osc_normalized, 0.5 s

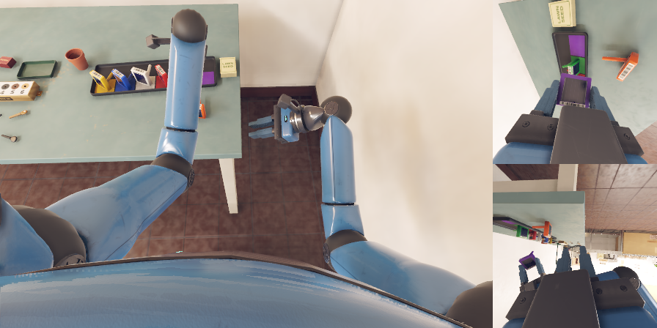R 509 48 123, 0 85 -52, -96 -14 -24, 20. L 689 271 184, 48 30 -82, -87 4 -49, 59. Camera 93 9 733, 45 7 -89, 15 -99 0

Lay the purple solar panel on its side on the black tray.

[0.000, 0.000, 0.000, 0.000, 0.000, 0.000, 0.58, 0.236, -0.013, -0.188, 0.444, 0.145, -0.347, -0.04]
